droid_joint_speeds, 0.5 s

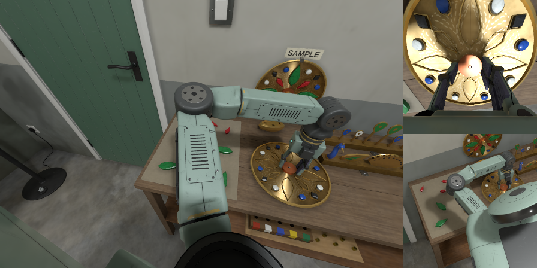R joints -38 105 90 109 76 85 -73, 671 -143 816, 0 0 -100, 3 -100 0, 50. Torso joints 573. Base. Camera 231 33 1306, 65 29 -70, 41 -91 0

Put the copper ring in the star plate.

[0.00, -0.02, 0.02, 0.00, 0.03, -0.02, -0.01, 0.67, 0.000, 0.000, 0.000, 0.000]
